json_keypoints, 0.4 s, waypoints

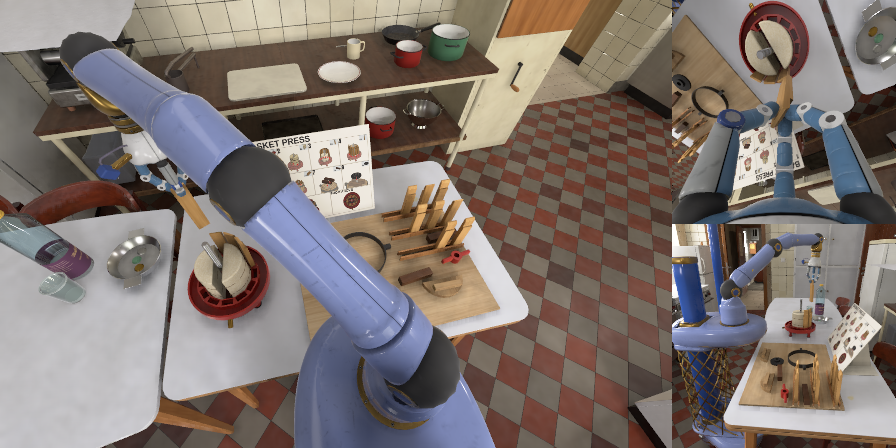R 499 374 382, -6 -3 -100, 89 44 -7, 5, tips 0 -14 147, 8 5 144, -6 5 145. Base. Head -13 54. Camera 12 136 832, 57 -13 -81, -22 -97 0
{"arm": {"points": [506.2, 377.7, 501.5, 488.2, 368.3, 382.6, 510.5, 379.3, 381.0], "thumb": [0.0, -14.4, 147.1], "index": [7.5, 4.8, 144.3], "middle": [-6.2, 5.0, 144.7]}, "base": [0.0, 0.0, 0.000], "head": [-0.225, 0.948]}

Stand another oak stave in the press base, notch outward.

{"arm": {"points": [510.0, 403.9, 409.9, 494.6, 396.6, 290.6, 512.5, 405.5, 289.5], "thumb": [0.0, 2.9, 138.0], "index": [5.3, -7.1, 139.5], "middle": [-2.0, -8.6, 138.8]}, "base": [0.0, -0.2, 0.000]}
